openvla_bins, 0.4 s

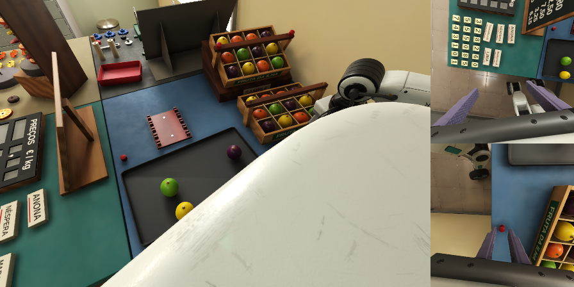R 312 28 580, 16 56 81, -34 -74 58, 31. L -381 163 171, 0 61 79, 74 -53 41, 128. Base. Head -42 52. Camera 514, 0 -62 -79

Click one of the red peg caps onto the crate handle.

129 136 137 128 129 127 61 128 128 128 128 128 128 255 128 128 128 128 128
